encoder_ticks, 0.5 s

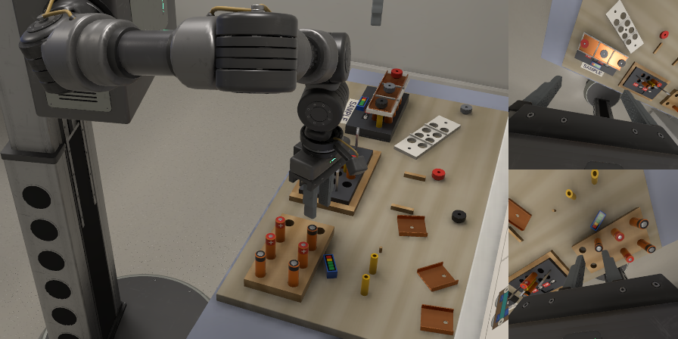R joints 111 29 -123 116 -62 7 24, 472 -223 127, 0 0 -100, -51 -86 0, 32. L joints 125 30 -121 96 -75 28 152, 546 270 277, 0 0 -100, 0 -100 0, 110. Torso joints 745. Base. Camera 526 -1225 949, -13 79 -60, 99 16 -1
3312,2374,644,3372,1345,2126,2325,32,3469,2387,672,3143,1198,2370,3778,110,745,0,0,2048

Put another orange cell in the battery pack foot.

3295,2399,631,3376,1353,2102,2270,32,3469,2387,672,3144,1197,2370,3778,110,745,0,0,2048
